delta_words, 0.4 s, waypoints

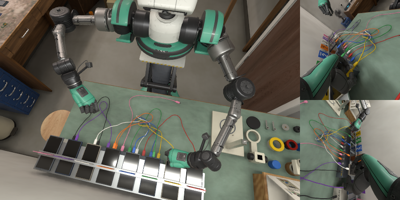R -291 673 260, -23 93 -30, 80 0 -60, 14, tips 17 27 106, 18 67 107, 6 44 74, -10 40 66, -22 39 59. L 109 793 52, -8 99 -13, 95 4 -30, 0, tips 23 -36 106, 19 -56 108, 6 -45 62, -10 -43 56, -22 -42 51. Base. Camera 909, 0 91 42, 100 0 0

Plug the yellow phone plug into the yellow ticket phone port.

R down 1 near 2 tipaway 0 open 1t500500500i500500500m500500500r500500500l500500500 L right 1 near 5 tipaway 0t497482490i505520485m500500501r500500500l500500500 B500500500
